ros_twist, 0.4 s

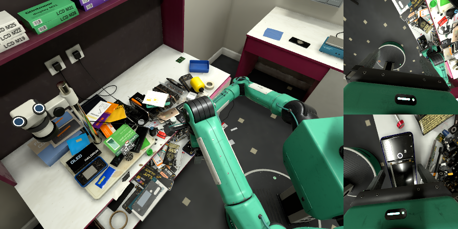R 499 -336 13, 12 12 -98, 71 -70 0, 90. L 569 -101 424, 0 0 -100, 0 -100 0, 110. Camera 663 243 1089, -3 -60 -80, -100 9 -3

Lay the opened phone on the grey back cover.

right_twist: {linear: {x: 0.000, y: 0.000, z: -0.001}, angular: {x: 0.00, y: -0.01, z: 0.00}}
right_gripper: {position: 0.035}
left_twist: {linear: {x: 0.000, y: 0.000, z: 0.000}, angular: {x: 0.00, y: 0.00, z: 0.00}}
left_gripper: {position: 0.110}
